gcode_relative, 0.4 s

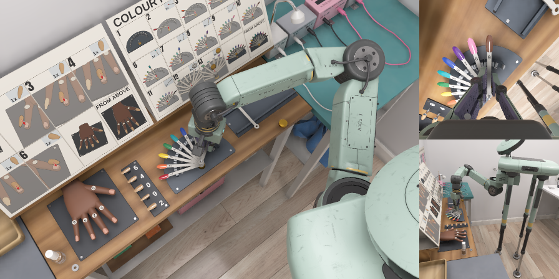R 525 236 51, 0 0 -100, -54 -84 -1, 8. Base. Camera 109 338 1048, 40 -10 -91, -24 -97 1

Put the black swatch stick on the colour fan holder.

G91 G1 X0.0 Y0.1 Z3.8 A0.0 B0.0 C0.0 S22.2
